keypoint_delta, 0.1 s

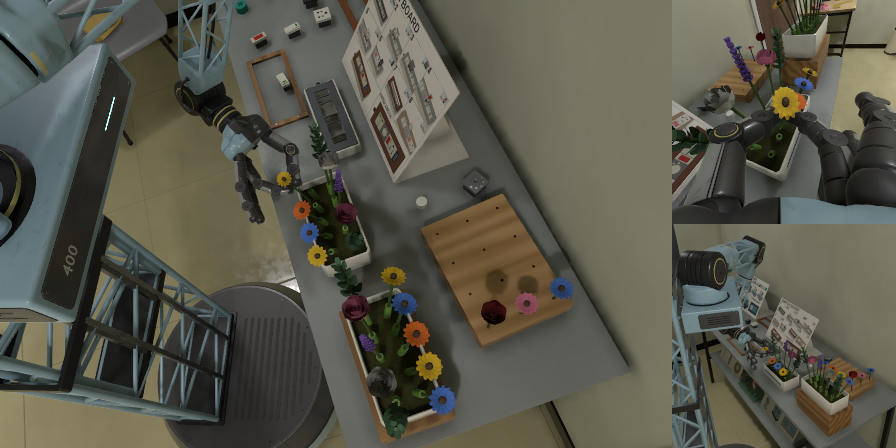R -247 919 537, 65 35 -68, -76 20 -62, 0, tips 0 -14 175, 30 100 173, 0 9 177, -30 100 174. Camera 1094, -14 90 42, 99 16 0

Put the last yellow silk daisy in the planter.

R501506502500500501500500501t500504499i500501500m500495498r500500500
